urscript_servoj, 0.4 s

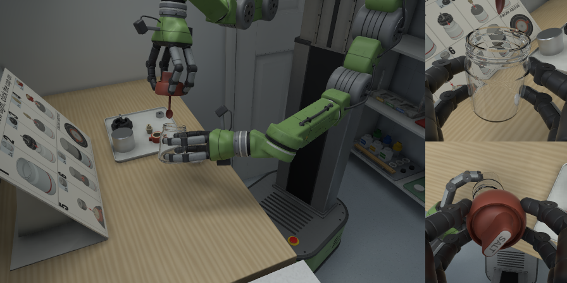R joints -16 1 81 43 137 133 -121, 584 -31 255, 29 18 -94, 2 -98 -18, 48, tips 19 -31 146, 18 33 146, -18 34 146, -18 -33 146. L joints 2 -4 24 71 96 -64 0, 618 14 125, 60 -78 -15, -76 -50 -42, 56, tips 19 37 146, 18 -35 146, -18 -36 146, -18 37 146. Torso joints 719. Base. Camera 962 533 571, -55 -61 -58, -74 68 -1
servoj([-0.2720, 0.0105, 1.4153, 0.7491, 2.3855, 2.3246, -2.1073]) # right
rq_move(157) # right
set_thumb([0.019, -0.031, 0.146]) # right
set_index([0.018, 0.033, 0.146]) # right
set_middle([-0.018, 0.034, 0.146]) # right
set_ring([-0.018, -0.033, 0.146]) # right
servoj([0.0309, -0.0759, 0.4250, 1.2477, 1.6761, -1.1232, 0.0031]) # left
rq_move(142) # left
set_thumb([0.019, 0.037, 0.146]) # left
set_index([0.018, -0.035, 0.146]) # left
set_middle([-0.018, -0.036, 0.146]) # left
set_ring([-0.018, 0.037, 0.146]) # left
set_torso([0.719])
set_base([0.000, 0.000, 0.0000])

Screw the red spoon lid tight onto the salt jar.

servoj([-0.2708, 0.0081, 1.4182, 0.7505, 2.3929, 2.3283, -2.1143]) # right
rq_move(188) # right
set_thumb([0.018, -0.004, 0.137]) # right
set_index([0.022, -0.008, 0.130]) # right
set_middle([-0.014, -0.008, 0.128]) # right
set_ring([-0.014, 0.009, 0.129]) # right
servoj([-0.0081, -0.0680, 0.4333, 1.2301, 1.6493, -1.0805, 0.0741]) # left
rq_move(172) # left
set_thumb([0.019, 0.004, 0.136]) # left
set_index([0.018, 0.011, 0.127]) # left
set_middle([-0.018, 0.011, 0.127]) # left
set_ring([-0.018, -0.010, 0.127]) # left
set_base([0.000, 0.000, 0.0002])
